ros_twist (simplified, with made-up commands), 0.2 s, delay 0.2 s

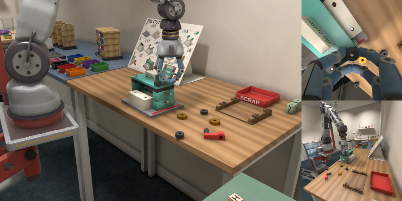R 749 -93 944, 0 0 -100, 87 -49 0, 19, tips 18 -16 146, 18 18 146, -18 5 141, -18 -5 142. Base. Camera 181 -938 1279, 46 80 -38, 87 -50 0

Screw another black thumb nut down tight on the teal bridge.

twist: {linear: {x: -0.002, y: 0.002, z: 0.000}, angular: {x: 0.00, y: 0.00, z: -0.05}}
gripper: {position: 0.004}
thumb: {thumb_x: 0.000, thumb_y: 0.000, thumb_z: 0.000}
index: {index_x: 0.000, index_y: 0.002, index_z: 0.006}
middle: {middle_x: 0.000, middle_y: 0.005, middle_z: 0.005}
ring: {ring_x: 0.000, ring_y: -0.006, ring_z: 0.006}
cmd_vel: {linear: {x: 0.000, y: 0.000}, angular: {z: 0.00}}
